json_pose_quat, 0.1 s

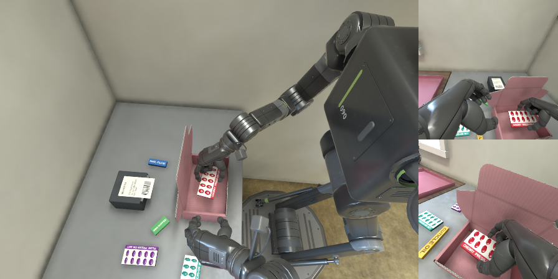R 380 -12 132, -1 36 -93, 100 4 0, 37, tips 15 11 124, 15 81 125, 6 44 63, -10 42 56, -22 41 51. L 372 170 270, 6 -71 -70, -100 -9 -1, 40, tips 15 -19 125, 21 -74 125, 4 -74 125, -12 -75 122, -28 -77 109. Base. Camera 363 346 880, 3 -57 -82, -100 -5 0
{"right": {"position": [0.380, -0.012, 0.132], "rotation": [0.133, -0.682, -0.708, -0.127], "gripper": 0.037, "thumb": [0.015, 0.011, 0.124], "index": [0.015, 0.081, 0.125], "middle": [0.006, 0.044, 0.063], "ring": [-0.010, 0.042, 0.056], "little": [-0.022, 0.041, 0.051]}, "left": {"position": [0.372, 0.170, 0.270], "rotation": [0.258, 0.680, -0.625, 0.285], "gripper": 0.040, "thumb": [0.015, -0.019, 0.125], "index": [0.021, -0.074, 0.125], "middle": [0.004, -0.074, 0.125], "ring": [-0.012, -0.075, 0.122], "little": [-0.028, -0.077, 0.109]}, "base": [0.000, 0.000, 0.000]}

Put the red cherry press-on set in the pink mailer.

{"right": {"position": [0.385, -0.011, 0.113], "rotation": [0.133, -0.676, -0.713, -0.129], "gripper": 0.022, "thumb": [0.016, 0.025, 0.123], "index": [0.016, 0.068, 0.124], "middle": [0.006, 0.045, 0.063], "little": [-0.021, 0.041, 0.051]}, "left": {"index": [0.021, -0.074, 0.126], "middle": [0.004, -0.074, 0.126]}}
